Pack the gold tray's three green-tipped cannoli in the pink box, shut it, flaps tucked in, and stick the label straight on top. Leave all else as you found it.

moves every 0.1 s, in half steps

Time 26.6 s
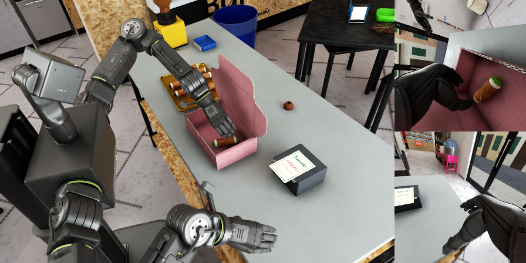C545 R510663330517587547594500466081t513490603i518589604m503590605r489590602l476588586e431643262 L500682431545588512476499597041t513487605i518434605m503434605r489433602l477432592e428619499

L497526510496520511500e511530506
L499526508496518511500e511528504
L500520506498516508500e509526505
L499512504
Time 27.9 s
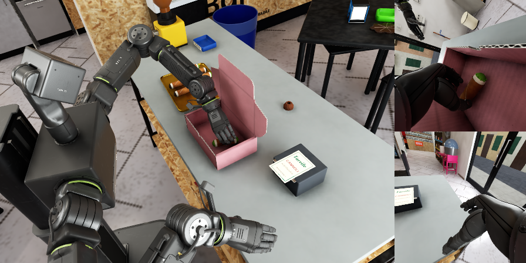C545 R510663330517587547594500466081t513490603i518589604m503590605r489590602l476588586e431643262 L500694432539592503491500600041t513487605i518434605m503434605r489433602l477432592e431625499

L497532501
L497526501
hold
hold
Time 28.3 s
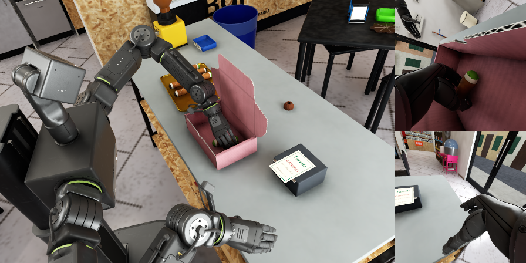C545 R510663330517587547594500466081t513490603i518589604m503590605r489590602l476588586e431643262 L500699433539592503491500600041t513487605i518434605m503434605r489433602l477432592e433625498

hold
Lt500497500i500502500m500502500r500503500l500501500
Lt500494500i500505500m500505500r500505500l500504500
Lr500506500
Lt500495500i500504500m500505500r500506500l500504500
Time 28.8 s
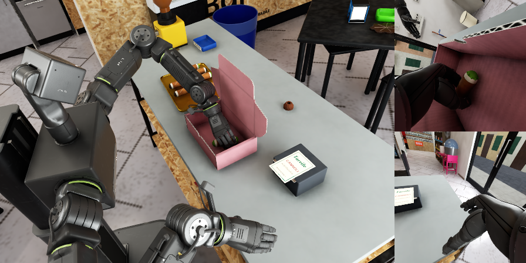C545 R510663330517587547594500466081t513490603i518589604m503590605r489590602l476588586e431643262 L500699433539592503491500600033t513483605i518438605m503438605r489437603l477435592e433625498

Lt500495500i500504500m500505500r500506500l500504500
Lt500495500i500504500m500505500r500506500l500504500
Lt500498500i500504500m500505500r500506500l500504500
Lt500497499i501500500m500501500r500501499l500506500
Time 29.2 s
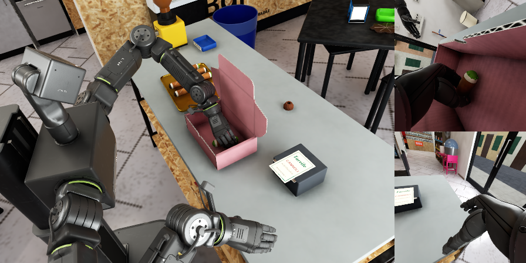C545 R510663330517587547594500466081t513490603i518589604m503590605r489590602l476588586e431643262 L500699433539592503491500600026t513481605i518441605m503442606r489443603l477439592e433625498

Lt500492498i500501499r500502499
Lt500490497i500502499m500500499
Lt500491498i499504499m500502499r500501500l500502500
Lm500503499
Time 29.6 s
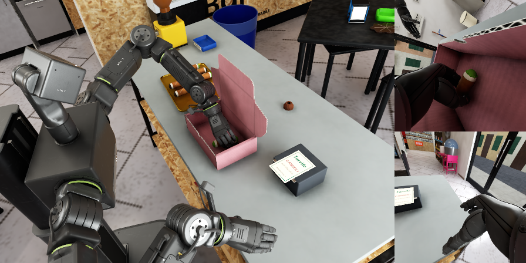C545 R510663330517587547594500466081t513490603i518589604m503590605r489590602l476588586e431643262 L500699433539592503491500600025t513479604i518441605m503442605r489443602l477444592e433626498

Lt499493499
hold
hold
hold
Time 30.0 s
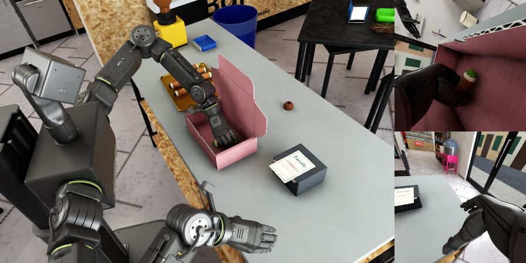C545 R510663330517587547594500466081t513490603i518589604m503590605r489590602l476588586e431643262 L500699433539592503491500600025t513479605i517441605m503442605r489443602l477445592e433626498

L498484499500496500500
L499472497500492500500
L497472495501486498500
L498482493501482498500
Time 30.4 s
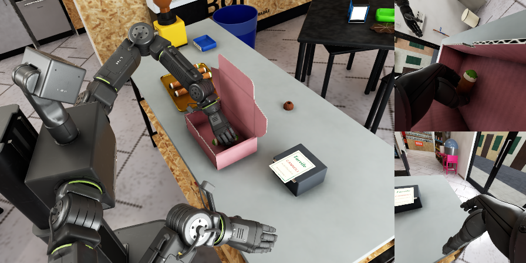C545 R510663330517587547594500466081t513490603i518589604m503590605r489590602l476588586e431643262 L500696432538592505488500599025t513479605i517441605m503442605r489443602l477445592e432622497

L500490494500480500500
L500494494500480500500
L501496496500480500500e512448456
L499498496500482500500e509452459
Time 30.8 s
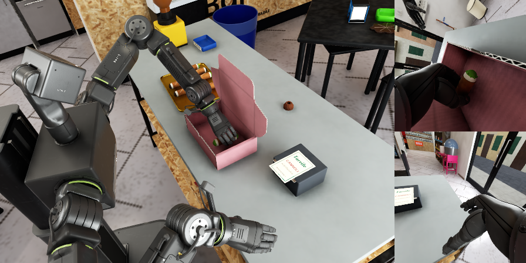C545 R510663330517587547594500466081t513490603i518589604m503590605r489590602l476588586e431643262 L501695431538592510474500597025t513479605i517441605m503442605r489443602l477445592e434612490

L497500495502482501500e509472471
L495500494500482500500e506492487
L496504492500480500500
L500508494500480500500
